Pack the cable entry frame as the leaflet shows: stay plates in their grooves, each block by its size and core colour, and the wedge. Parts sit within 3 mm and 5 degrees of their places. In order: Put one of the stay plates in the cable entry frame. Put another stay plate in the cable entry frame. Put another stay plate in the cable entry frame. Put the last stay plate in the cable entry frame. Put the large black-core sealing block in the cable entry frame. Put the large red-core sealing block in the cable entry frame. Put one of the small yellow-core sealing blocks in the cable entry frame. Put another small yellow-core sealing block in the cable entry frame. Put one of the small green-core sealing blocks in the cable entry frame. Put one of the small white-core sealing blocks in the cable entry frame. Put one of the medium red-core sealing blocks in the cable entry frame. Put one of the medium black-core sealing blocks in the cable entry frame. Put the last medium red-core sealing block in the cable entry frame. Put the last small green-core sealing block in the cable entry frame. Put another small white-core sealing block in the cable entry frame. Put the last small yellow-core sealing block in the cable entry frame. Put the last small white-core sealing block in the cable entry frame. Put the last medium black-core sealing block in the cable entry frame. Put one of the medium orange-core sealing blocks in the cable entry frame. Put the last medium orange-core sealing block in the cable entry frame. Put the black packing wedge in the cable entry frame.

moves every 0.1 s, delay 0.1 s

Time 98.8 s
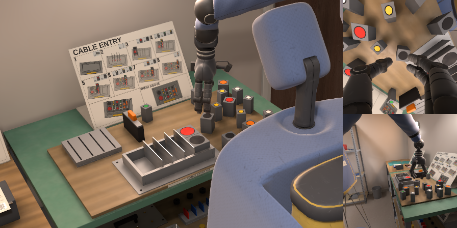C532 R515744663495600495484495402037t500469677i515529678m485529678e619621637

R514499521500481500500
R514500521500481500500
R512501519501482501500e505509503
R510502516501484501500e507516506
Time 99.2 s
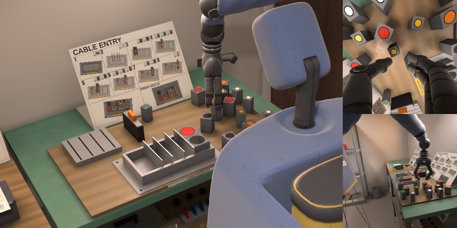C532 R521744672496600494512494401038t500469677i515529678m485529678e622624638

R507502509500490500500e503513506
hold
hold
R499498498501500500500
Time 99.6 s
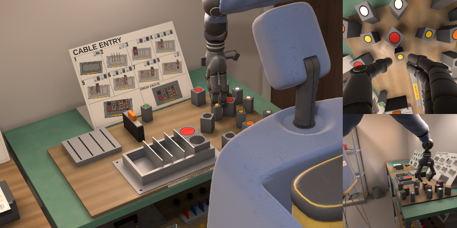C532 R522745675496600493521494402038t500469677i515529678m485529678e623626639

hold
R500500499
R499507498500499500500
R499515497
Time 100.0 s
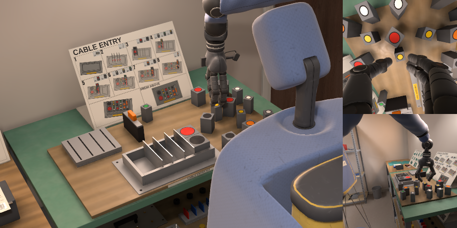C532 R522748675496600493522494403038t500469677i515529678m485529678e623627640

R499516497
R499511498
R499504499
hold
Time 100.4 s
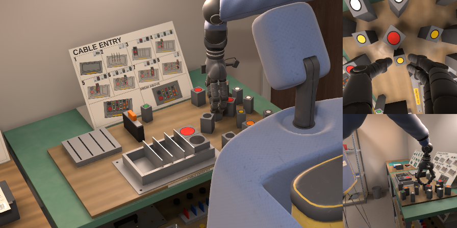C532 R522752674496600493522494403038t500469677i515529678m485529678e623630641

hold
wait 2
Rt500505500i500495500m500495500
hold
Rt500505500i500495500m500495500
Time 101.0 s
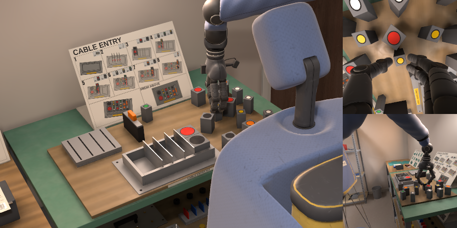C532 R522752674496600493522495403029t500473677i515525678m485525678e623630641

Rt500505500i500495500m500495500
Rt500506499i500496499m500495499
Rt500512496i500491497m500490497
R500497498t500514494i500488496m500490496
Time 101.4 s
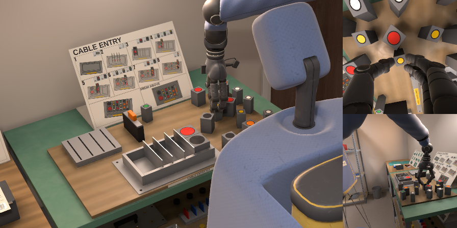C532 R522752674496600493522495403021t500478676i515523678m485519677e623630641

R500495498t500510496i500490497m500494498
R499489498t500508498m500498500
R499481498t500506499i500490498m500501501
R498473496500502499500i500491498
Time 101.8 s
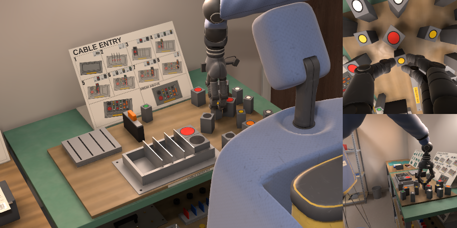C532 R522748674496600493522495403017t500479676i515524678m485514676e623628640

R497469492501507499500t500504499i500492498m500502501e499486493
R494470488501512499500t500502499i500493498m500503501e500486493
R492474483501516499500t500501499i500494498m500504501
R490481479502517499500t500500499i500495499
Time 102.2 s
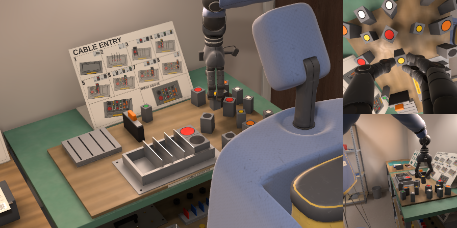C532 R520735669496600496502496400021t500478676i515524679m485518677e624622637

R489488476502517499500t500501500i500496499
R488493474502518499500i500495498
R488497473502518499500t500505499i500494498m500499500
R487499472502518500500
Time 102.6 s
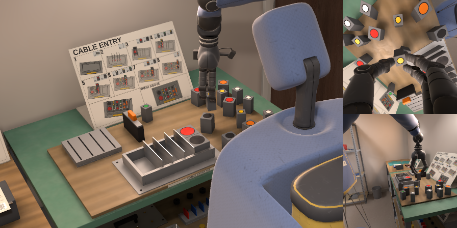C532 R516733659497600501479500402021t500477677i515523678m485519677e622621637

R486499472502518500500e490499501
R487499473501517499500t500504499i500495499
R487498473501517499500t500503499i500496499m500501500e485495499
R487499473502518500500t500502499e483486494
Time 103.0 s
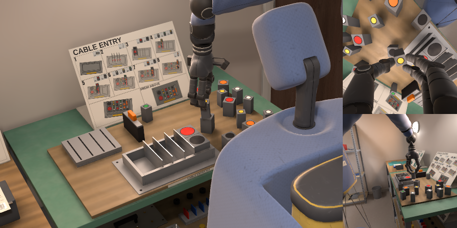C532 R510733648498600504454503411021t500477677i515523678m485518677e617619636

R487498472502518500500t500501500i500496499e481484493
R487498472501517499500m500501501e481492497
R487499473501517499500t500502499e481498500
R487499473502518499500e479499500
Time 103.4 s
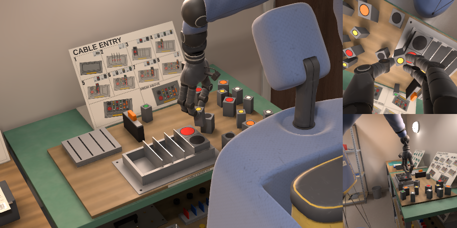C532 R504733635501600508429506430022t500476677i515523678m485519678e608614634

R487498473502518500500t500502499i500497499e478495497
R487499472502517500500e476484490
R487498472502517499500i500496499e474483489
R487499472501518499500e474492493
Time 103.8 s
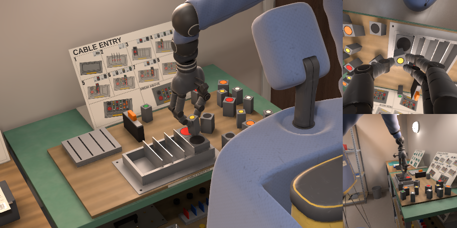C532 R500733625504599510415509448022t500476677i515523678m485519678e597608630

R487499473501518499500
R488499475502517500500
R488499476502515500500e478496494
R492499482501511499500e482492492
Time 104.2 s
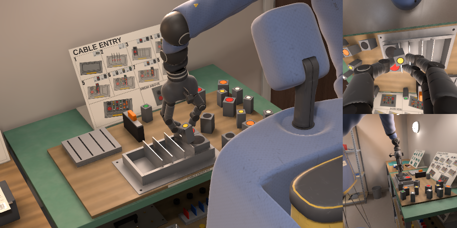C532 R494733613508599512404511474022t500476677i515523678m485519678e586606627

R496498490500505500500e492495495
Re500501500
hold
hold
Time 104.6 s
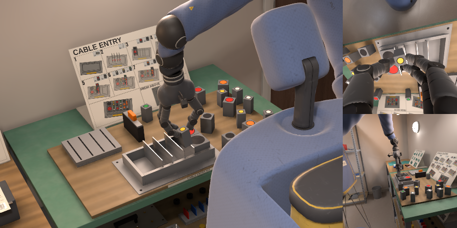C532 R494733612508599512403510476022t500476677i515523678m485519678e584604625

R499499499500500500500
hold
R499501499501502500500
R500504500502503501500
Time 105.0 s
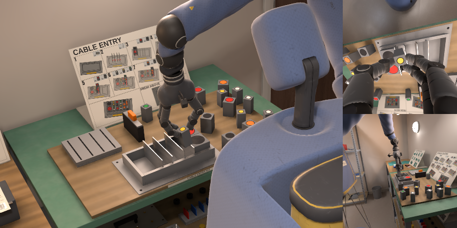C532 R494734612508599512403510478022t500476677i515523678m485519678e584604626

R500505500
R499503499
R497501497
R497500497500500501500
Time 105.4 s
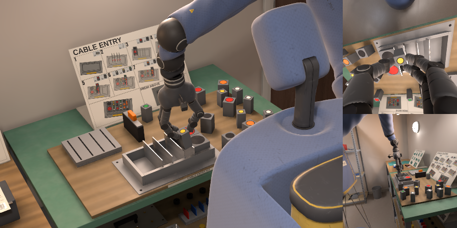C532 R494736612507599513403510479022t500476677i515523678m485519678e583605626

R500502499498500504500
R505505501496500508500
R507509503495500510500
R508513503495500509500
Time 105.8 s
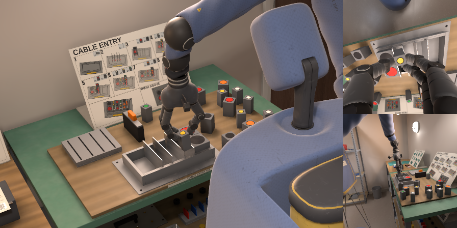C532 R495738613498600508402499479022t500476677i515523678m485519678e594611632

R504515501497500506500
R500515498
R499512497e499508504
R499509497
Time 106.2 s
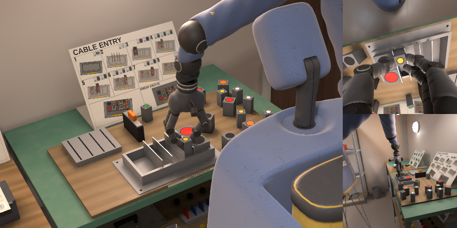C532 R496746613493600505402494479022t500476677i515523678m485519678e599617635

R500504498
hold
hold
Rt500502500
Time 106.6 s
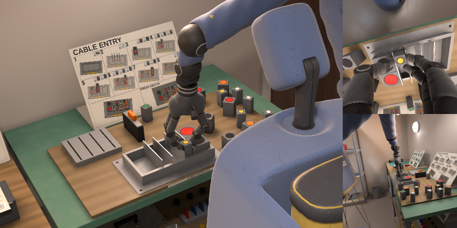C532 R496746613493600505402494479022t500477676i515523678m485519678e599618636

hold
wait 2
Ri500497499
Rt500501500i500499500
Rt500499500i500501500m500501500
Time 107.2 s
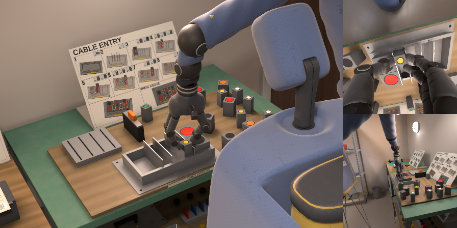C532 R496746613493600505402494479022t500477677i515523679m485519678e598618636

Rt500497500i500502500m500503500
Rt500496500i500503500m500504500
Rt500495500i500504500m500505500
Rt500492500i500504499m500507500
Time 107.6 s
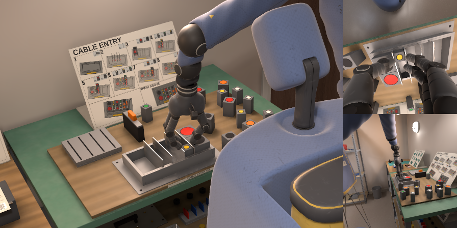C532 R496746613493600505402494479027t500475676i515526679m485522678e598618636

Rt500493500
Rt500494500
Ri500501500
hold
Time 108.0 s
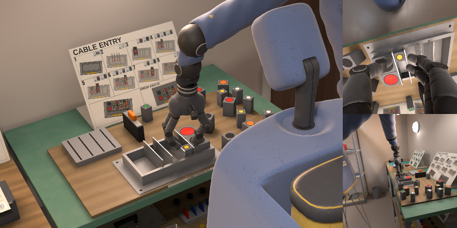C532 R496746613493600505402494479039t500467677i515529678m485529678e598618636

Rt500498501
Rt500499501
hold
Rt500500501
R501499500m500501500
R507496506500501500500
R515493514499503500500t500501500
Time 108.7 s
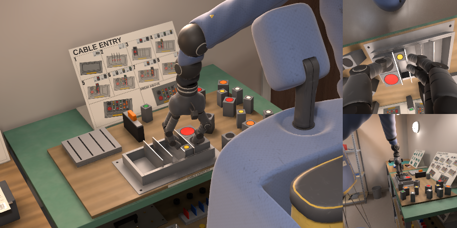C532 R497746615493600505402494479039t500467677i515529678m485529678e600618636

R525493524499506500500e534502501
R533495532500510500500e541503501
R537496535500511500500e543507501
R537497536500511500500e543509500
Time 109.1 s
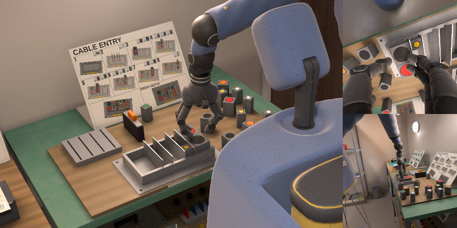C532 R512744630493600504400493494038t500468677i515529678m485529678e617619636

R537499537500511499500e541510499
R537499537500511499500e538509497
R538499536501511499500e537509496
R538498536501512499500e536510496
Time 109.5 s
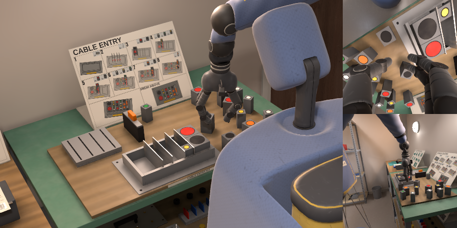C532 R527744645494600505401494509038t500468677i515529678m485529678e635622635

R537498536500511500500e533510496
R535499534500510500500e529510496
R528501527501509499500e521509497
R519503519501506499500e513508499
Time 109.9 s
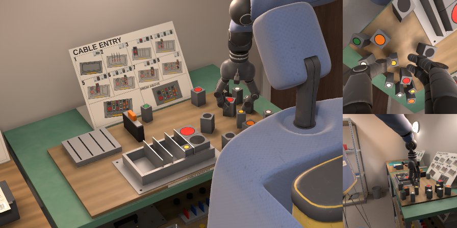C532 R542744660495600505403494524038t500468677i515529678m485529678e648626633

R509501509501503499500
hold
hold
hold
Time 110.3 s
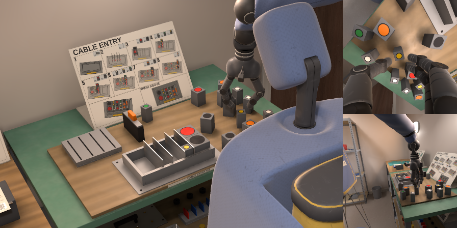C532 R544745663496600506404494527038t500468677i515529678m485529678e649627633

hold
R501508498
R501517496
R500517497
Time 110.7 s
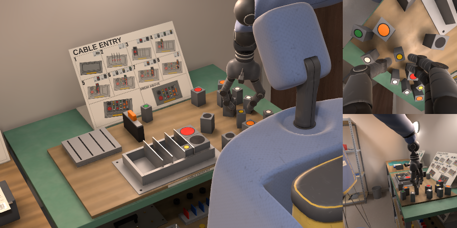C532 R545749662496600506404494527038t500468677i515529678m485529678e649629634

R499510498
R499504498
R500500498
hold
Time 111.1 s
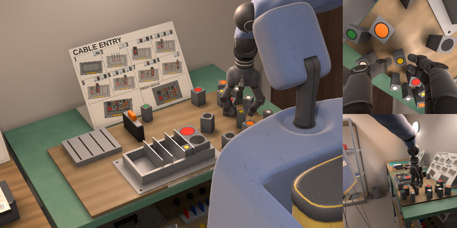C532 R545752662496600506404494527038t500468677i515529678m485529678e649631635

hold
Rt500505500i500496500m500496500
Rt500506500i500495500m500495500
Rt500506500m500495500
Rt500505500i500495500m500495500
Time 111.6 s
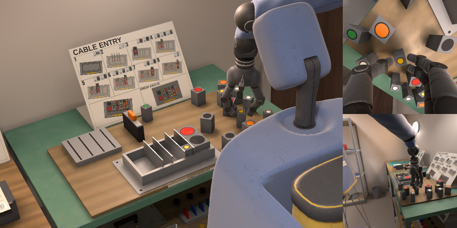C532 R545752662496600506404494527030t500473677i515525678m485526678e649631635

Rt500503499i500498500m500498500
Rt500509497i500494498m500494498
Rt500513495i500491497m500491497
R499496499t500511496
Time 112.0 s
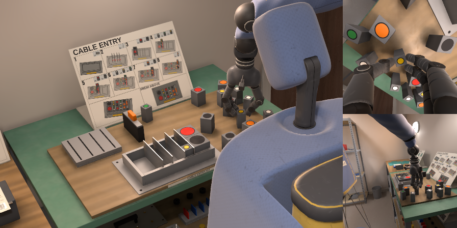C532 R545752662496600506404494527020t500479676i515524678m485519677e649631635

R499493498t500509497i500489497
R498485497t500507498i500491498m500499500e501493496
R496476496500499500500m500501501e499487494
R488467490500497499500t500505499i500492498
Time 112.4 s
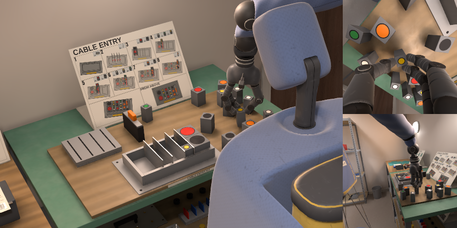C532 R544747662496600506404494526018t500480676i515525678m485516676e649627633

R479463482501494498500t500504499i500493498m500502501
R469471475501491497500t500502499i500494498
R462480470501490496500t500501499m500503500e460479501
R459489468500490496500i500495499e453481502
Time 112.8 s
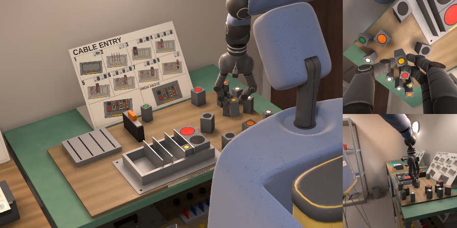C532 R532735652499600507401498514021t500478676i515524678m485518677e636617632

R458494467501489496500t500501500m500502500e452486502
R458498466501489496500t500504499i500493498m500499500e451489502
R458499465501490497500t500506498i500492497m500497499e450491501
R458498466500490497500e450492499
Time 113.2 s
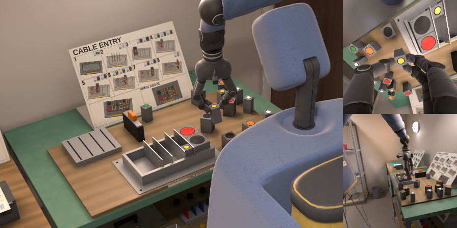C532 R516733639503600509400503500021t500478676i515523678m485519677e614611632

R459499466500489497500i500493498m500498500e449493497
R459499467501489497500e450494495
R461499468501490497500t500505499e452495494
R468498474501492498500e461497494
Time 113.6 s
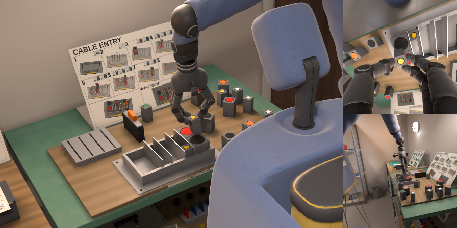C532 R499734625507599511402508484020t500478676i515523678m485517677e591607628

R477498481500494499500t500504499i500494498m500501500e473498495
R489499490i500495499e487501498
R496499496500499500500t500502499m500502500e496502501
Ri500496499
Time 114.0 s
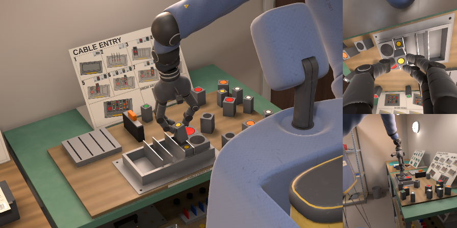C532 R491734618508599512403510477021t500478677i515524678m485518677e583606627

Rm500502501
Ri500495498m500501500
R500500499500501502500t500504499i500494498m500499500
R500503500500502504500
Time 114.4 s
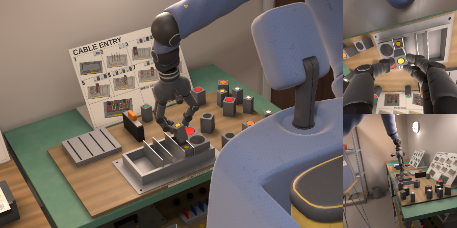C532 R490734618507599512403510477022t500477676i515523678m485520677e584606627

R500504501500502503500t500505499i500494498
R499503500
R497502498t500504499
R497501497500500501500t500503499i500495499
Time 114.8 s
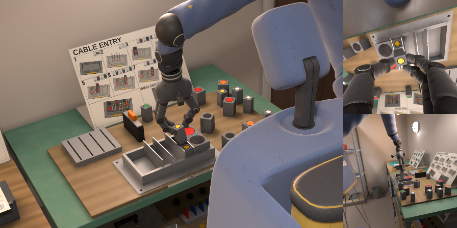C532 R490736619504599512402507479021t500478677i515523678m485518677e585608629

R500502498498500504500m500501500
R504505501496500508500t500502499i500496499
R507509503495500510500m500502501
R508513503495500509500i500496499
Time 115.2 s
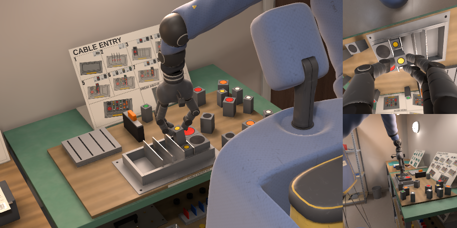C532 R491738619497600508402498479022t500477677i515524678m485519677e596614634

R504515501496500505500i500495498
R500515498m500500499e506513507
R499512496e501507504
R500507497t500504499m500499500
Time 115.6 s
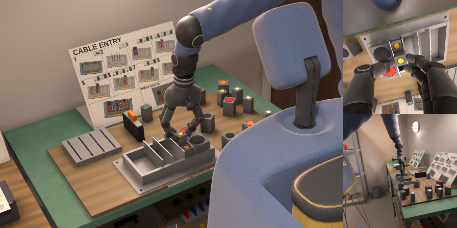C532 R492745619490599503402491480022t500477677i515523678m485520677e600620637

Rt500506499i500494499m500498500
R501500499t500507498i500493498m500497499
Rt500506498m500498499
Rt500504499i500494498
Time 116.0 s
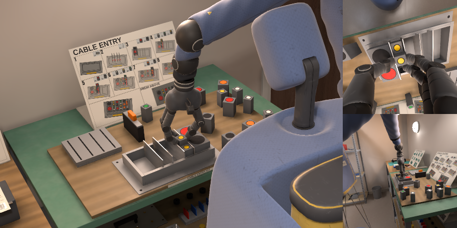C532 R493746619490599503402491480020t500478677i515524678m485518677e600620637

Rt500502500i500496499m500501501
R499499499t500501500i500498500m500500501
Rt500499500i500501500m500501500
Rt500498500i500502500m500502500
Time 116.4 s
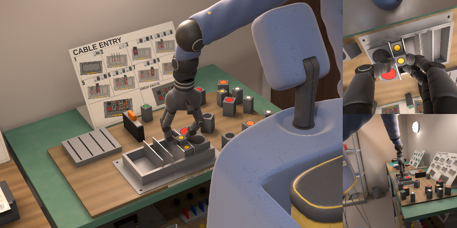C532 R493746619490599503402491480021t500478677i515524679m485518677e600620637

Rt500497500i500503500m500504500
Rt500495500i500504500m500505500
Rt500491499m500507500
Rt500491500m500506501
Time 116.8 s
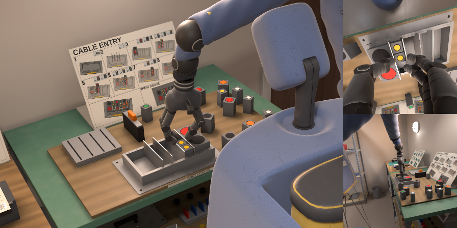C532 R493746620490599503402491480031t500473676i515529679m485524677e600620637

Rt500493500i500500499m500505501
Rt500495500
Rt500497500
hold
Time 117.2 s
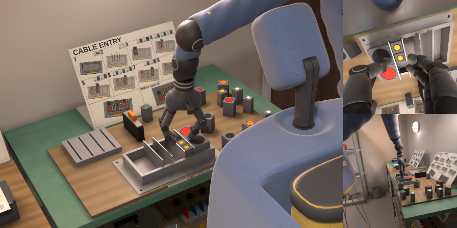C532 R493746620490599503402491480039t500467676i515529678m485528678e600620637

Rt500500501
hold
Rt500501501
R498499500i500501500m500501500
R495496508501499501500t500501500
R490494518501498500500t500501500
R484493530500497500500t500501500e492501500
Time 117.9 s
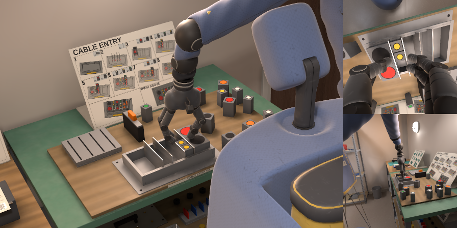C532 R491745624490599504403491478039t500468677i515529678m485529678e599620637

R478495539500496500500t500501500e486502500
R476497545500495499500e481504501
R476498546501495499500e478507502
R476498547501495500500e476507501
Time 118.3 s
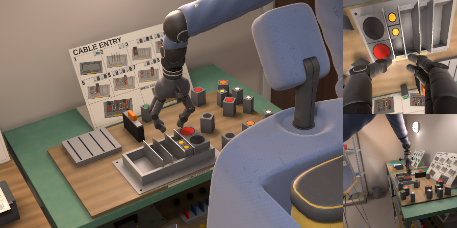C532 R480744643491600502404492471038t500469677i515529678m485529678e591621637

R476498547501495500500e474507500
R476497546502495500500e470507499
R476498546502495499500e468509499
R476499545501495499500e465510498
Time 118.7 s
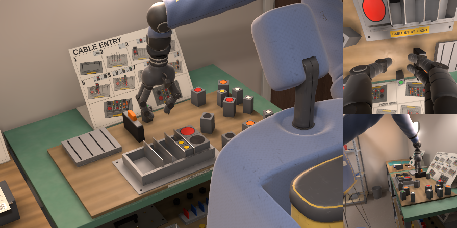C532 R471744661492600502407493465038t500469677i515529678m485529678e579624636

R478501543501496500500e465510497
R482501535502496500500e471510497
R487501524502497500500
R493501511
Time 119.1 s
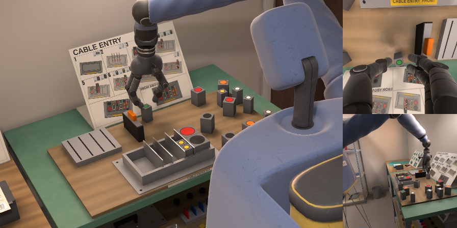C532 R462745679493600501409494459038t500469677i515529678m485529678e567627635

hold
hold
hold
R500508499
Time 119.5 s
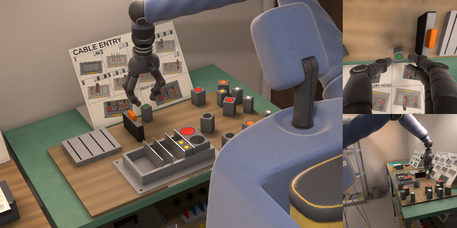C532 R461745680493600502409494458038t500469677i515529678m485529678e566627635

R501516500
R501517500
R500510499
R499504498
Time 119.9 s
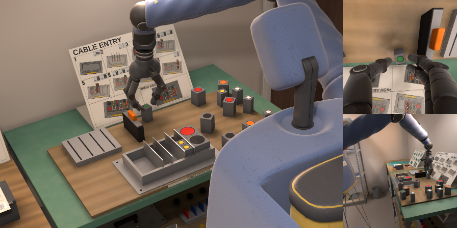C532 R462751681493600502409494458038t500469677i515529678m485529678e566631636

hold
R500499498
R500499498
hold
